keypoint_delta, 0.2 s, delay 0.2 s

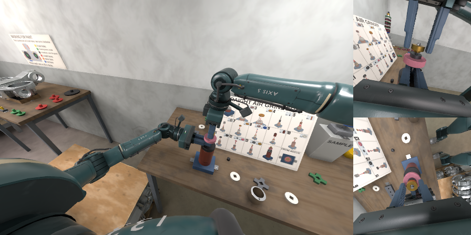R 140 330 338, 0 100 -1, -43 -1 -90, 34. L 138 390 338, 94 0 -35, -35 0 -94, 11. Base. Camera 558, 0 61 80, 100 0 0

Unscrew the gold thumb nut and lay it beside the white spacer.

R500501500474499471526500529 L500500500503500511496500490
